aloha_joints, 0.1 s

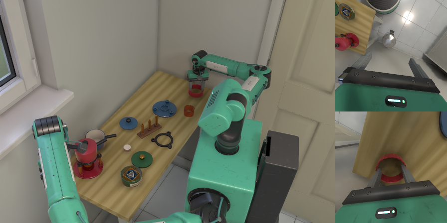R joints 111 109 -120 81 -95 79 -141, 283 -815 839, 0 0 -100, 91 42 0, 58. L joints 126 43 -104 98 -62 98 -126, 552 217 1201, 0 0 -100, 0 100 0, 110. Torso joints 614. Base. Camera 59 893 2193, 16 -73 -67, -97 -26 4
[2.204, 0.742, -1.811, 1.714, -1.088, 1.703, -2.193, 1.00, 1.937, 1.911, -2.095, 1.408, -1.665, 1.372, -2.464, 0.53, 0.614, 0.000, 0.000, 0.000]

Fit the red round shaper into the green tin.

[2.204, 0.743, -1.812, 1.716, -1.089, 1.702, -2.193, 1.00, 1.938, 1.931, -2.005, 1.452, -1.690, 1.465, -2.447, 0.55, 0.614, 0.000, 0.000, 0.000]
